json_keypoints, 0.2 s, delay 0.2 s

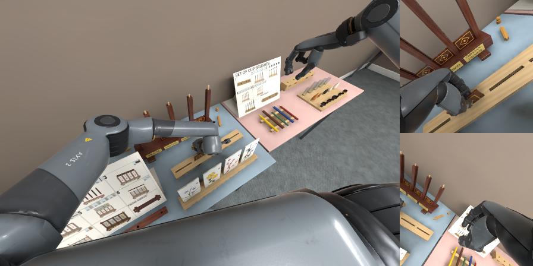R 490 -439 453, 0 0 -100, 94 35 0, 20, tips 17 29 124, 25 65 125, 6 65 125, -13 40 67. L 448 -103 51, -11 -4 -99, -92 -37 12, 0, tips 16 -38 123, 24 -53 124, 6 -53 124, -13 -40 64. Base. Head -12 55. Camera 121 -15 721, 56 -12 -82, -21 -98 0
{"right": {"points": [490.7, -438.3, 573.4, 471.7, -445.6, 453.5, 509.1, -431.9, 453.3], "thumb": [16.6, 28.7, 123.8], "index": [25.1, 65.0, 124.5], "middle": [5.6, 65.0, 124.5], "ring": [-13.1, 40.3, 66.9]}, "left": {"points": [462.0, -98.0, 170.5, 439.1, -106.8, 52.7, 457.5, -99.5, 50.2], "thumb": [16.5, -37.8, 122.7], "index": [24.1, -53.3, 123.7], "middle": [5.6, -53.1, 124.4], "ring": [-13.2, -40.5, 63.6]}, "base": [0.0, 0.0, 0.000], "head": [-0.208, 0.960]}

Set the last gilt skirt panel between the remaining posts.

{"right": {"points": [490.4, -438.3, 573.5, 471.4, -445.7, 453.6, 509.0, -431.8, 453.5], "thumb": [16.8, 28.0, 124.1], "index": [25.5, 65.0, 124.5], "middle": [5.6, 65.8, 124.6], "ring": [-13.2, 40.3, 66.6]}, "left": {"points": [464.3, -96.9, 208.1, 441.4, -105.9, 90.2, 459.8, -98.5, 87.8], "thumb": [21.6, -68.2, 106.9], "index": [23.1, -38.4, 116.8], "middle": [5.6, -36.1, 114.4], "ring": [-13.2, -40.5, 58.6]}}
